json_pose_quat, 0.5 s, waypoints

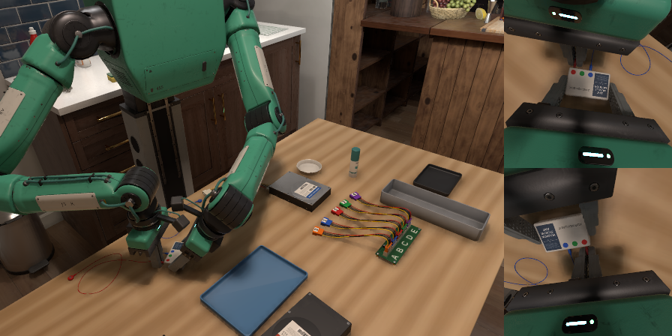R 429 -308 14, -1 1 -100, 59 -80 -1, 3. L 452 -257 17, -52 -38 -76, -59 81 0, 69. Base. Camera 1040 -519 644, -65 54 -54, 66 75 -4
{"right": {"position": [0.429, -0.308, 0.014], "rotation": [0.006, -0.950, -0.313, 0.001], "gripper": 0.003}, "left": {"position": [0.452, -0.257, 0.017], "rotation": [0.327, 0.292, -0.893, 0.106], "gripper": 0.069}, "base": [0.000, 0.000, 0.000]}

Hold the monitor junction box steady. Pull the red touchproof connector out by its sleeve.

{"right": {"position": [0.418, -0.316, 0.014], "rotation": [0.006, -0.950, -0.312, 0.002], "gripper": 0.000}, "left": {"rotation": [0.325, 0.293, -0.893, 0.107], "gripper": 0.057}}
